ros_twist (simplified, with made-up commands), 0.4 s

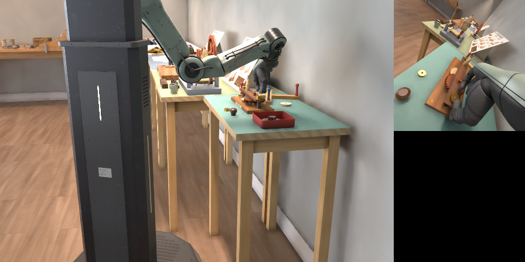R 420 -428 884, 1 -1 -100, 94 35 0, 18, tips 22 30 129, 23 83 131, 8 53 90, -13 49 79. Base. Camera -1243 -601 1216, 92 25 -29, 26 -97 -1

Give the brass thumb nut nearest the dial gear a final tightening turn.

twist: {linear: {x: -0.009, y: -0.004, z: -0.049}, angular: {x: 0.02, y: 0.01, z: 0.07}}
gripper: {position: 0.019}
thumb: {thumb_x: 0.000, thumb_y: 0.000, thumb_z: 0.000}
index: {index_x: 0.000, index_y: 0.000, index_z: 0.000}
middle: {middle_x: 0.000, middle_y: 0.000, middle_z: 0.000}
ring: {ring_x: 0.000, ring_y: 0.000, ring_z: 0.000}
cmd_vel: {linear: {x: 0.000, y: 0.000}, angular: {z: 0.000}}
